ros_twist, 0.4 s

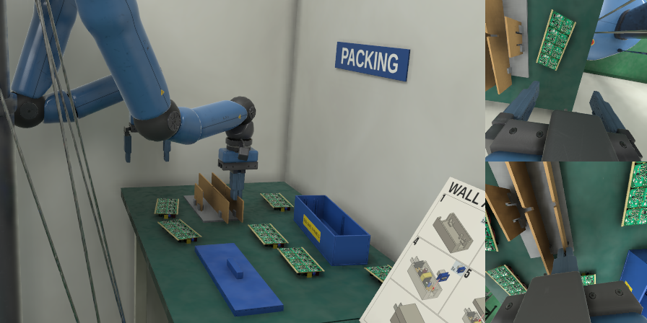R 470 101 64, 0 0 -100, 100 2 0, 2. L 258 248 136, 0 0 -100, -100 0 0, 94. Base. Camera 16 -1283 511, 31 92 -24, 95 -31 5

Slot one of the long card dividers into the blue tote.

right_twist: {linear: {x: 0.009, y: -0.013, z: 0.097}, angular: {x: 0.00, y: 0.00, z: 0.00}}
right_gripper: {position: 0.000}
left_twist: {linear: {x: 0.000, y: 0.000, z: 0.000}, angular: {x: 0.00, y: 0.00, z: 0.00}}
left_gripper: {position: 0.094}
cmd_vel: {linear: {x: 0.000, y: 0.000}, angular: {z: 0.000}}
